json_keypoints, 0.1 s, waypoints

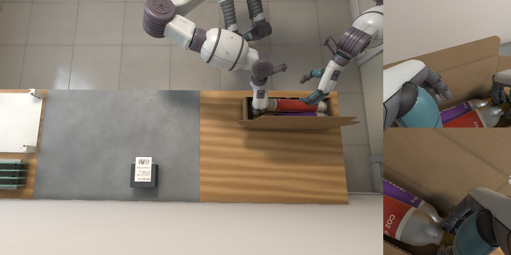R 698 -323 91, -4 7 -100, 91 -42 -7, 13, tips 21 39 153, 33 75 154, 9 70 155. L 744 -152 222, -15 -34 -93, -91 41 0, 65, tips 21 -15 153, 33 -100 155, 9 -101 155. Base. Camera 892 -723 1234, -18 5 -98, 39 92 -2
{"right": {"points": [703.5, -331.3, 210.8, 683.4, -315.9, 92.4, 713.3, -329.5, 90.1], "thumb": [21.2, 38.8, 152.9], "index": [33.4, 74.5, 154.5], "middle": [9.4, 69.8, 154.5]}, "left": {"points": [762.3, -111.9, 333.0, 705.3, -135.0, 221.6, 782.4, -169.8, 221.5], "thumb": [21.3, -15.4, 153.3], "index": [33.3, -100.2, 154.9], "middle": [9.1, -100.5, 154.9]}, "base": [0.0, 0.0, 0.000]}

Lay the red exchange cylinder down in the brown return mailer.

{"right": {"points": [706.8, -337.1, 185.4, 692.5, -324.2, 66.5, 711.2, -332.7, 65.1], "thumb": [22.3, 48.1, 150.2], "index": [32.7, 69.8, 153.1], "middle": [8.8, 63.9, 151.6]}, "left": {"points": [755.6, -108.0, 363.8, 703.7, -119.5, 248.2, 780.6, -154.2, 248.0], "thumb": [21.2, -15.6, 153.3], "index": [33.3, -100.0, 154.9], "middle": [9.1, -101.4, 154.9]}, "base": [0.2, 0.0, -0.001]}
